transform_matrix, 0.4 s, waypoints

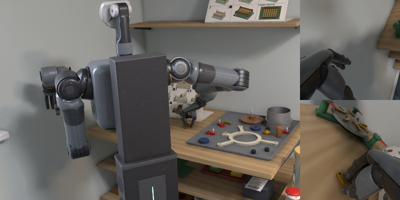R 425 -440 817, 2 4 -100, 71 70 5, 9, tips 17 33 124, 25 59 124, 6 59 124, -13 40 64. L 433 259 1028, 0 0 -100, -100 0 0, 96, tips 17 13 122, 29 -106 123, 6 -107 125, -18 -107 121. Base. Camera -1263 365 1530, 91 -31 -29, -35 -94 -7
right matrix: -0.706 0.708 0.024 0.425 0.708 0.705 0.043 -0.440 0.013 0.047 -0.999 0.817; gripper: 0.009; thumb: 0.017 0.033 0.124; index: 0.025 0.059 0.124; middle: 0.006 0.059 0.124; ring: -0.013 0.040 0.064
left matrix: 0.000 -1.000 0.000 0.433 -1.000 0.000 0.000 0.259 0.000 0.000 -1.000 1.028; gripper: 0.096; thumb: 0.017 0.013 0.122; index: 0.029 -0.106 0.123; middle: 0.006 -0.107 0.125; ring: -0.018 -0.107 0.121
base: 0.000 0.000 0.000

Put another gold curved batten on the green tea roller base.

right matrix: -0.706 0.708 0.026 0.425 0.708 0.705 0.047 -0.440 0.015 0.052 -0.999 0.827; gripper: 0.000; thumb: 0.018 0.043 0.121; index: 0.025 0.055 0.123; middle: 0.006 0.055 0.122; ring: -0.013 0.040 0.060
left matrix: 0.000 -1.000 0.000 0.434 -1.000 0.000 0.000 0.259 0.000 0.000 -1.000 1.027
